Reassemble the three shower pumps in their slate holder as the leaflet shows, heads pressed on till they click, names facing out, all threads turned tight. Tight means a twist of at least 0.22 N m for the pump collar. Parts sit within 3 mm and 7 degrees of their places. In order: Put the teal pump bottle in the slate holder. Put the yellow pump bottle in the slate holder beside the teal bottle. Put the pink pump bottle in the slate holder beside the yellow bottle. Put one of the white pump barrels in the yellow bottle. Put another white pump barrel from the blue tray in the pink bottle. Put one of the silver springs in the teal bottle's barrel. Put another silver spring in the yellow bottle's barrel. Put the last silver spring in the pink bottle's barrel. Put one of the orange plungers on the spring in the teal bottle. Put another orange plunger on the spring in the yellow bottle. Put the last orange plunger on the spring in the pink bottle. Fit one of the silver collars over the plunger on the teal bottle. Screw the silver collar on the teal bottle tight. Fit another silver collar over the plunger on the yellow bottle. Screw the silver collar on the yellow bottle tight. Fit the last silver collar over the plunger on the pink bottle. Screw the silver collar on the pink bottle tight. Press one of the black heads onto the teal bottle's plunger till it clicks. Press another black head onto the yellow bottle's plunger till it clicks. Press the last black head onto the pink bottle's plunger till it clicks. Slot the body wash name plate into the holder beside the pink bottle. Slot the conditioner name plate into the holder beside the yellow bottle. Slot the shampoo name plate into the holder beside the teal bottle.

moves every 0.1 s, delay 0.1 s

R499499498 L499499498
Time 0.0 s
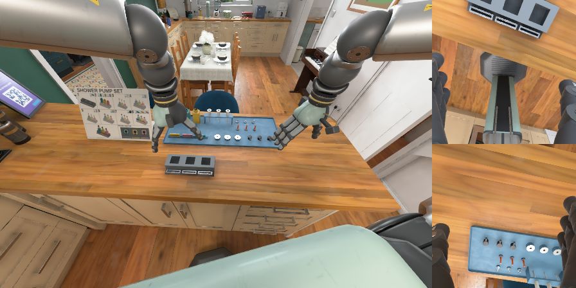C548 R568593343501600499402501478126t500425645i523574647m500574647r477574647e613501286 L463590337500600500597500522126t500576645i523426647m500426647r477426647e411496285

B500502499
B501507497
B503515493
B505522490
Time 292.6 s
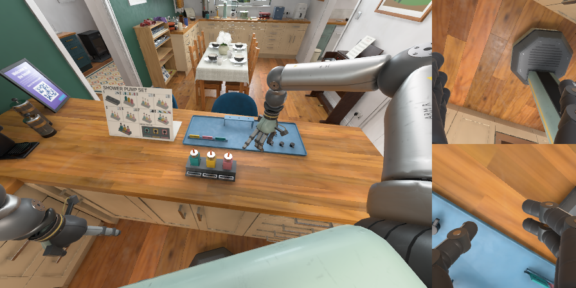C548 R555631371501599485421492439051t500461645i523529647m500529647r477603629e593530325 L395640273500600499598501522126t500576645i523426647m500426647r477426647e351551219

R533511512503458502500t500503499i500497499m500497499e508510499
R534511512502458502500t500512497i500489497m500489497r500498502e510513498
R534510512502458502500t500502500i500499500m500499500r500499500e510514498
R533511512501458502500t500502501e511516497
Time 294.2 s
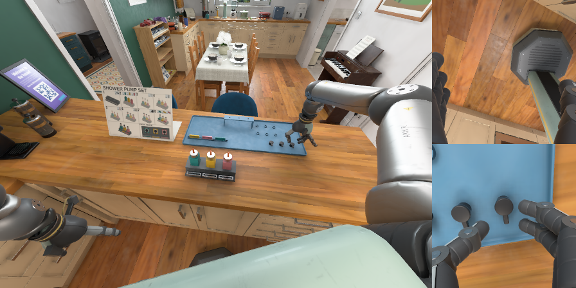C548 R608650392506600499598494483034t500473645i523525647m500525646r477598633e601549324 L395639273499600499598501522126t500576645i523426647m500426647r477426647e351551219

hold
hold
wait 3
R499499499
hold
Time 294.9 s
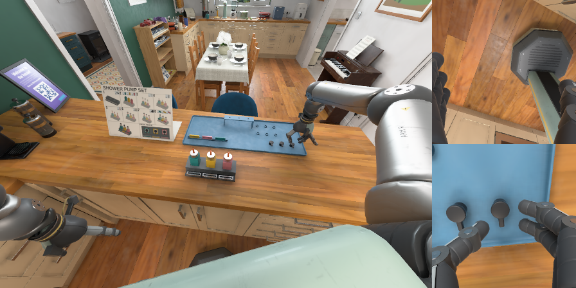C548 R609650393506600499599494488034t500473645i523525647m500525646r477598633e600549324 L395640273499600499598501522126t500576645i523426647m500426647r477426647e351551219

hold
R499499498
hold
hold
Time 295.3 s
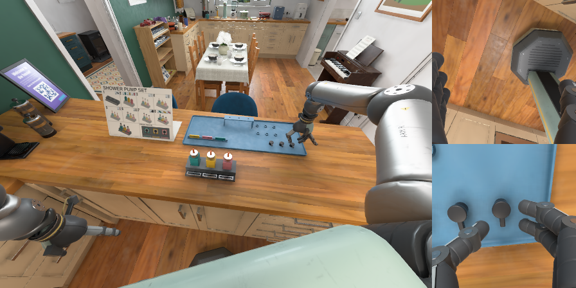C548 R608650393506600499599494488034t500473645i523525647m500525646r477598633e600549324 L395640273499600499598501522126t500576645i523426647m500426647r477426647e351551219

R500502498
R500506498
R499511497500501499500
R498513497t500501500i500498500m500499500
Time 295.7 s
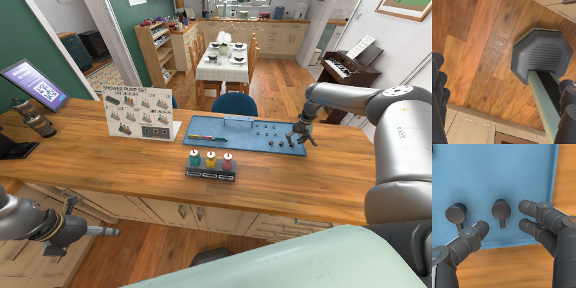C548 R608652393506600499599494488034t500473645i523525647m500525646r477598633e600550324 L395640273499600499598501522126t500576645i523426647m500426647r477426647e351551219

R499512497t500505500i500495500m500496500
R500508498t500508500i500492500m500492500
R500503499t500511500i500490500m500490500
Rt500511500i500490500m500489500
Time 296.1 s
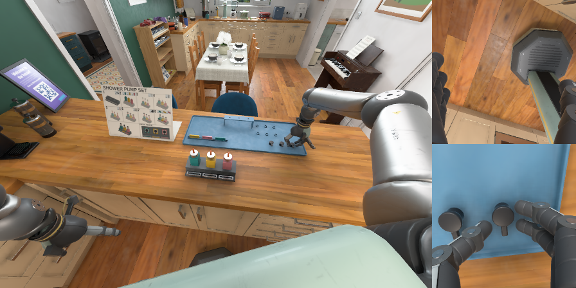C548 R608657392507600499599493488021t500480645i523518647m500518646r477598633e600552325 L395640273499600499598501522126t500576645i523426647m500426647r477426647e351551219

Rt500503499i500497499m500498499r500503497
Rt500505498i500496498m500497499r500501499
Rt500507497i500494498m500496498r500497502
Ri500494498r500495504
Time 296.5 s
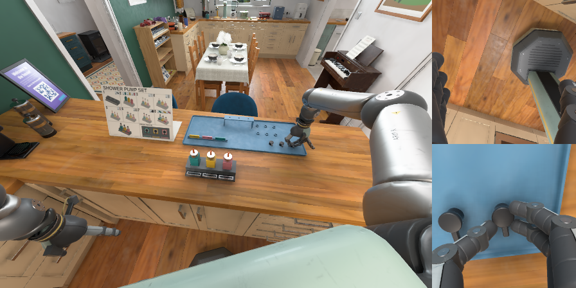C548 R608657392507600499599493488014t500484644i523515646m500515646r477597634e600552325 L395640273499600499598501522126t500576645i523426647m500426647r477426647e351551219

Rt500507497i500494498m500495498r500495503
Ri500494498r500497502
R500498498t500510496i500491497m500493498r500499500
R500493498t500518492i500484494m500486495r500503498
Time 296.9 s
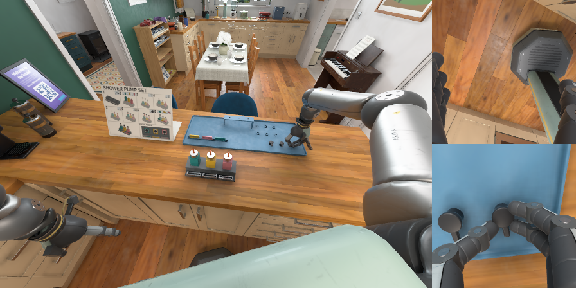C548 R608657392507600499599493488012t500485644i523514646m500514646r477588641e600552325 L395640273499600499598501522126t500576645i523426647m500426647r477426647e351551219

R497487498t500525487i500478490m500480491r500504497
R486480495t500525486r500503498
R472476491t500525486i500478490
R457476487500501500500r500501499
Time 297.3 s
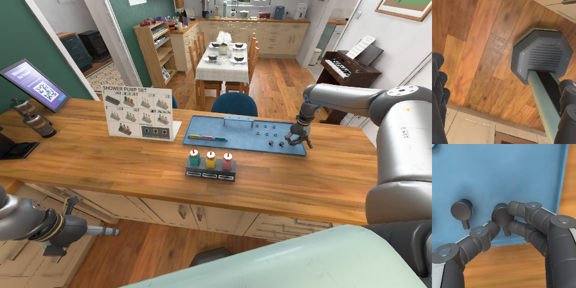C548 R604651391507600499599493488008t500487643i523513646m500512645r477588641e601549323 L394639273499600499598501522126t500576645i523426647m500426647r477426647e351551219

R448480484m500481492
R444481483500501500500
R443482483500501501500
R443482483499501501500
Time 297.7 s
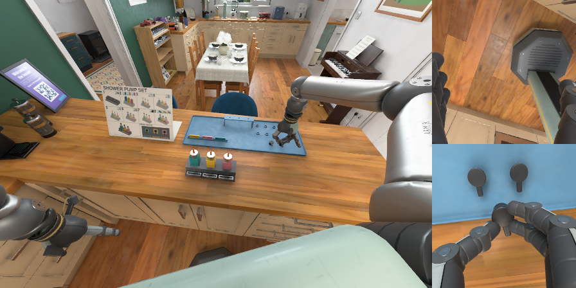C548 R582642384507600500599493486008t500487643i523513646m500512646r477584643e603543322 L395640273499600499598501522126t500576645i523426647m500426647r477426647e351551220

R443482482499501501500e482488510
R444482482
R443482482500501500500e474483512
R443482482e472483512
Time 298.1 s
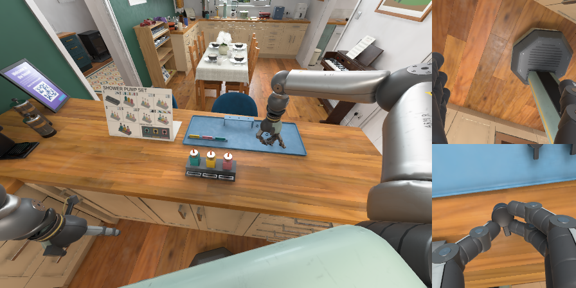C548 R557635377507600499599493485008t500487643i523513646m500512646r477584643e598538325 L395639273499600499598501522126t500576645i523426647m500426647r477426647e351551219

R444483482499501501500e469485512
R445483483499501501500e465482511
R444482483499501501500e462482510
R444482482500501501500e460482508
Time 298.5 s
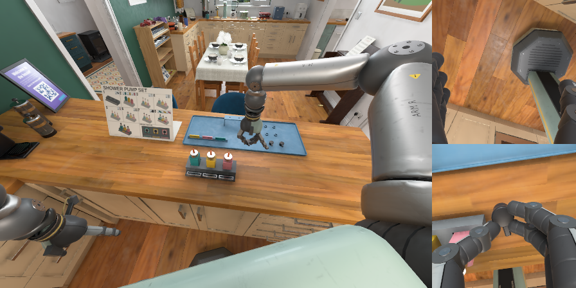C548 R533627370507600499598493483008t500487643i523513646m500512646r477584643e585531329 L395640273499600499598501522126t500576645i523426647m500426647r477426647e351551219

R444482482500501500500e457482506
R445482482500501500500e455485505
R444482482e455488503
R445483482499501501500e452484499
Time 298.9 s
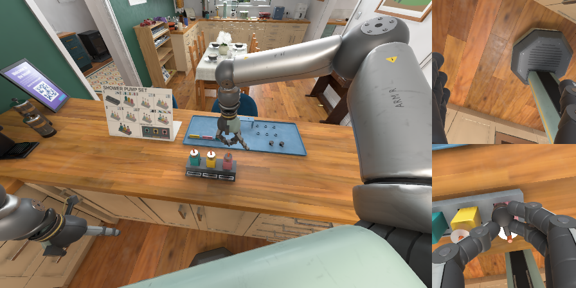C548 R508620363507600499598493481008t500487643i523513646m500512646r477584643e567523332 L395640273500600499598501522126t500576645i523426647m500426647r477426647e351551220

R446483483e451485496
R446483483500501501500
R447485483e452493492
R455492485500501500500e455493490
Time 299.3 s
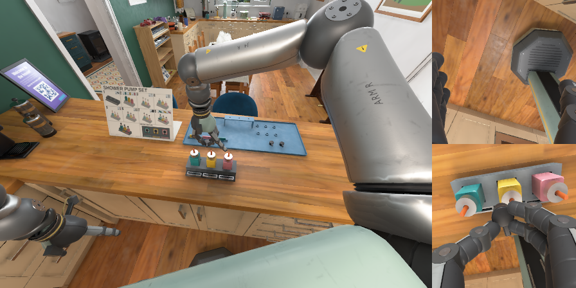C548 R484613356506600499598493480008t500487643i523513646m500512646r477584643e547517330 L395640273500600499598501522126t500576645i523426647m500426647r477426647e352551220

R466501488500501500500e464499493
R482509493
R495512498
R502508500t500524488i500477489m500481491
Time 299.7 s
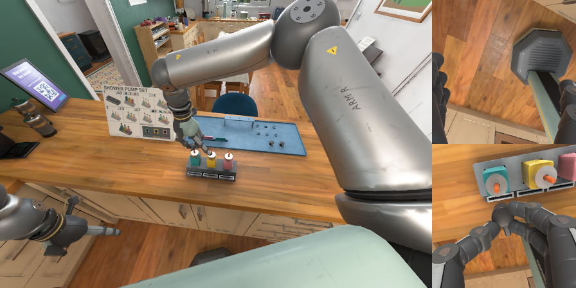C548 R471614352507600499597493479008t500487643i523513646m500512646r477584643e533516328 L395640273500600499598500522126t500576645i523426647m500426647r477426647e352550220

hold
hold
hold
hold
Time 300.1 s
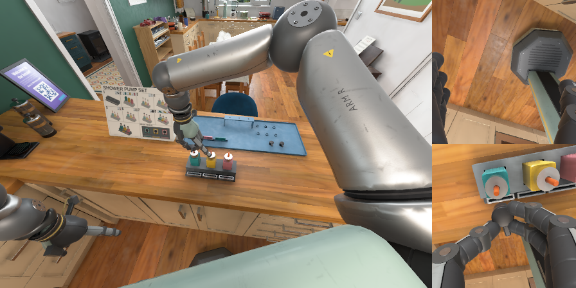C548 R471616352507600499598493479008t500487644i523513646m500512646r477584643e532518328 L395640273500600499598501522126t500576645i523426647m500426647r477426647e352550220

hold
R503499500
hold
hold
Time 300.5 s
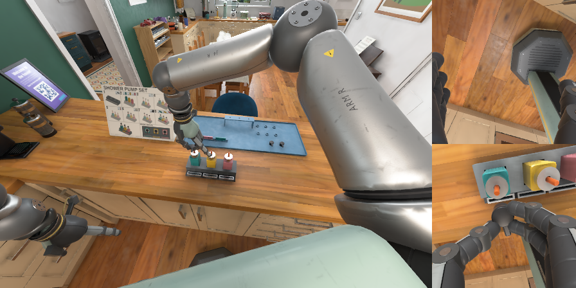C548 R471616352507600499598493479008t500487644i523513646m500512646r477584643e533517328 L395640273500600499598501522126t500576645i523426647m500426647r477426647e352550220

R502499499
hold
hold
R501502503500502500500
R500505507500505499500
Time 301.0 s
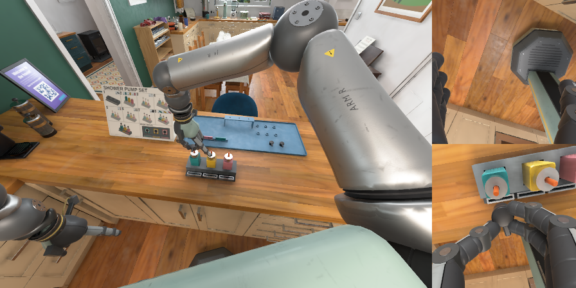C548 R472616353507600499597493479008t500487644i523513646m500512646r477584643e533517328 L395640273500600499598501522126t500576645i523426647m500426647r477426647e352551220

R499507508500506498500
R499507508500506498500
R500507505500504499500
R501507501
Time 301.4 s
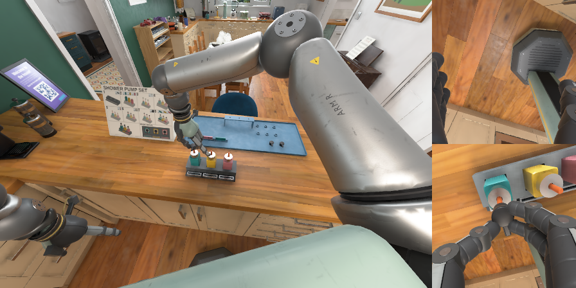C548 R471619356509600498595491471008t500487644i523513646m500512646r477584643e529520328 L395640273500600499598501522126t500576645i523426647m500426647r477426647e352550220

R502506499
R502505499
R502503499
hold
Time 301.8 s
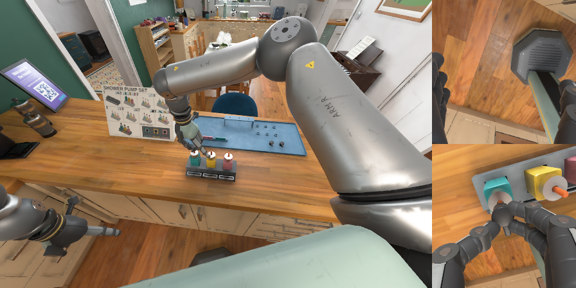C548 R471621357509600498595491470008t500487644i523513646m500512646r477584643e528522329 L395640273500600499598501522126t500576645i523426647m500426647r477426647e352551220

hold
hold
hold
R502502499499501500500
R502503499498501500500t500525487i500476488m500480490
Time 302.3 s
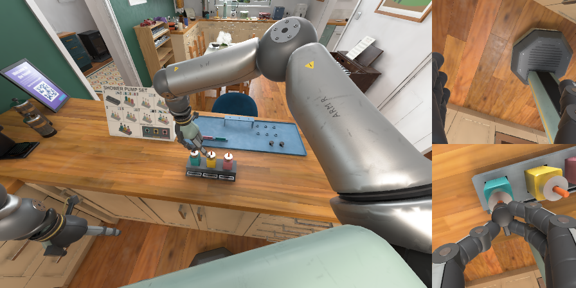C548 R471622357509600498595491470008t500487644i523513646m500512646r477584643e528522329 L395640273500600499598501522126t500576645i523426647m500426647r477426647e352551220

R502505499497500500500
R502507500497500501500
R502509500497500501500
R502509499497500500500
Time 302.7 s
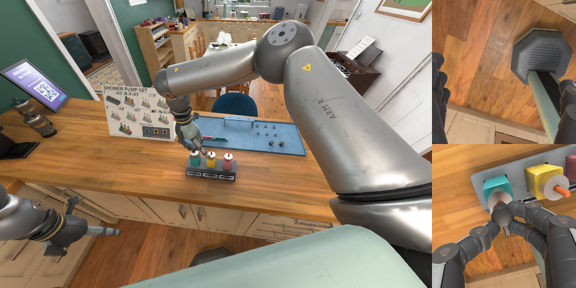C548 R471623357508600495595490470008t500487644i523513646m500512645r477584643e528524330 L395640273500600499598501522126t500576645i523426647m500426647r477426647e352551220

R502509499
R502505499
R502502498501500500500
R502499498502500500500
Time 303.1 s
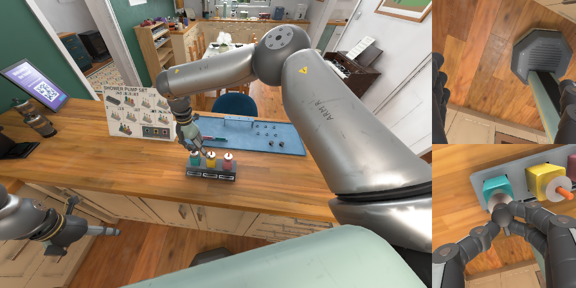C548 R471624357509599493595490470008t500487644i523513646m500512645r477584643e527525330 L395640274500600499598501522126t500576645i523426647m500426647r477426647e352550220

R502497498503500500500
R502495498503500500500
hold
R501496499
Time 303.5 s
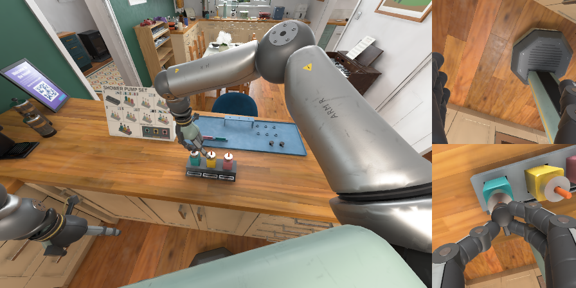C548 R471623357509600497595491470008t500486644i523512646m500512645r477584643e528523329 L395640273500600499598501522126t500576645i523426647m500426647r477426647e352550220

R501498499
hold
hold
hold
R502500499500497500500
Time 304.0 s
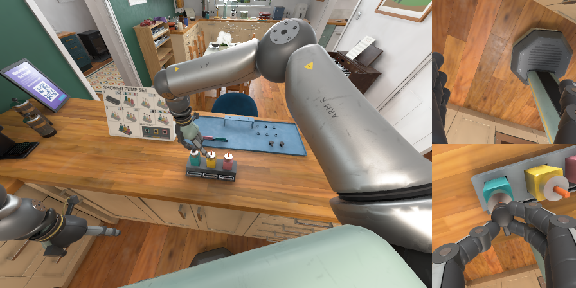C548 R471622357509600497595491470008t500486644i523512646m500512645r477584643e528523329 L395640273500600499598501522126t500576645i523426647m500426647r477426647e352551220

R502501498500495500500
R502501498500494500500
R502501499500494500500t500520490i500481491m500485493r500504498
Rt500507497i500493497m500495498r500501499
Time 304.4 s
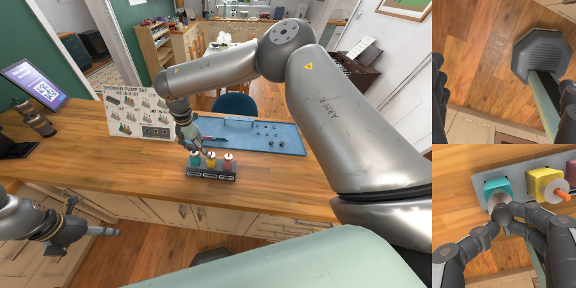C548 R471623356509600498596490475008t500486644i523512646m500512645r477584643e528523329 L395640273500600499598501522126t500576645i523426647m500426647r477426647e352551220

Rt500499500i500501500m500501500r500499500
Rr500499501
hold
Rt500500499i500500499m500501500
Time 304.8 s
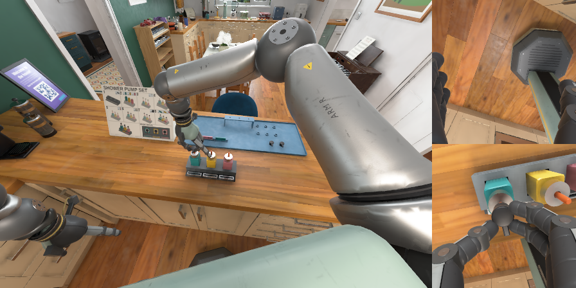C548 R471623357509600498597490478012t500484644i523515646m500514646r477584643e528523329 L395640273500600499598501522126t500576645i523426647m500426647r477426647e352551220

Rt500497500i500503500m500503500r500502499
Rt500492500i500508500m500508500r500508495
Rt500488500i500511500m500512500r500512491
Rt500492501i500508500m500508501r500508494
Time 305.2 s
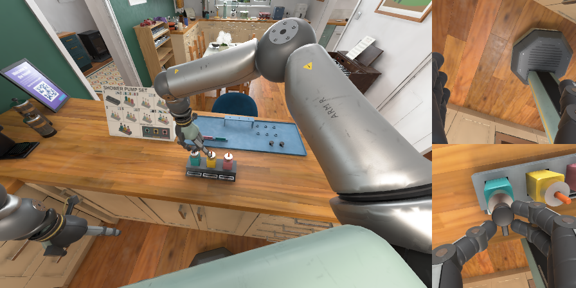C548 R471623357509600498597490478018t500481644i523518646m500517646r477587641e528523329 L395640273500600499598501522126t500576645i523426647m500426647r477426647e352551220

Ri500503500r500511491
hold
hold
Rr500506495
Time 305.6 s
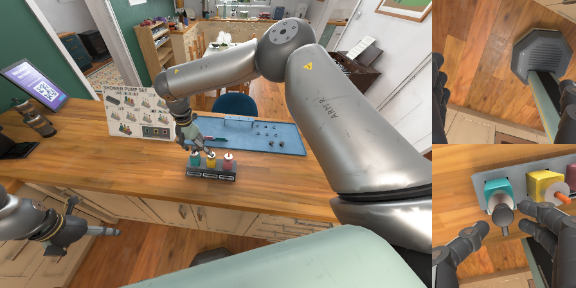C548 R471623357509600498597490478034t500473645i523525646m500525647r477596635e528523329 L395640273500600499598501522126t500576645i523426647m500426647r477426647e352551220

Rr500503498
Rr500504496
hold
R502498499
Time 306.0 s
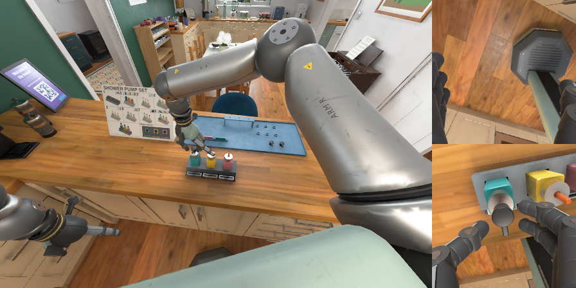C548 R471623357509600498597490478034t500473645i523525646m500525647r477600631e528523329 L395640273500600499598501522126t500576645i523426647m500426647r477426647e352551220

R502494499
R503488499
R512483502501499500500
R524483506
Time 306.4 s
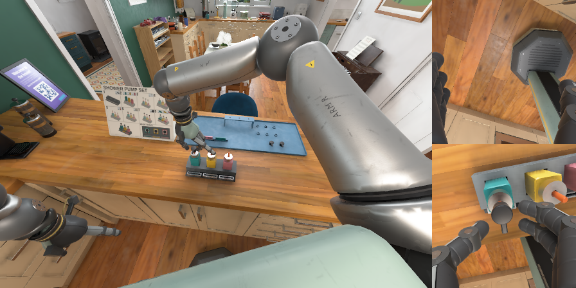C548 R471621357509600498597490478034t500473645i523525646m500525647r477602629e529521329 L395640273500600499598501522126t500576645i523426647m500426647r477426647e352551220

R540495511500499501500
R552507515
R556514516500499500500
R556515516500498500500
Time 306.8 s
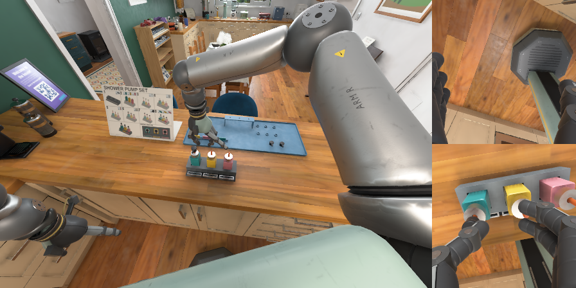C548 R489619362509600498598491480034t500473645i523525646m500525647r477602629e547519331 L395640273500600499598501522126t500576645i523426647m500426647r477426647e352550220

R555515515
R555515515e539512503
R556515515501499500500e540514501
R556515516e540517500
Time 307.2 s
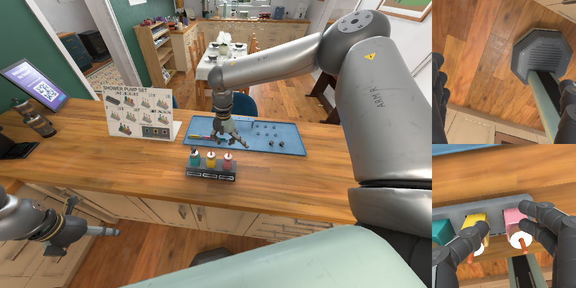C548 R510625368509600498598491481034t500473645i523525646m500525647r477602629e560521332 L395640273500600499598501522126t500576645i523426647m500426647r477426647e352551219

R556515517500498500500e538517498
R556516517e536517496
R557516516501499500500e535520495
R556515516501499500500
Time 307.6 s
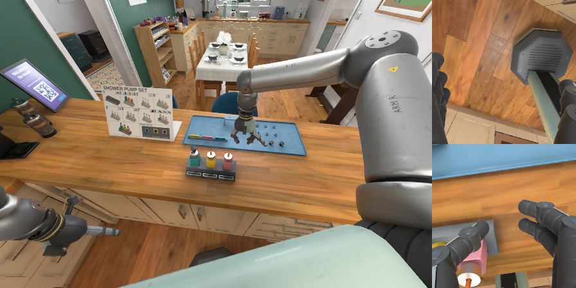C548 R533632376508600499598492484034t500473645i523525646m500525647r477602629e577528331 L395640273500600499598501522126t500576645i523426647m500426647r477426647e351551219

R556515516
R555515516501499500500e524519494
R556515515501499500500e522520494
R556515515500499500500e518522495
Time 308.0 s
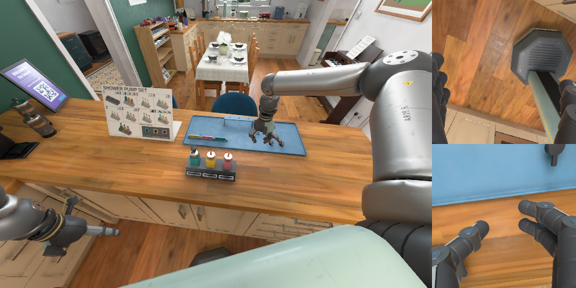C548 R557639383507600499599493485034t500473645i523525646m500525647r477602629e590536328 L395640273500600499598501522126t500576645i523426647m500426647r477426647e351551219

R554515516500498500500
R553515515
R548513514501499500500e506519499
R539509511e504517500
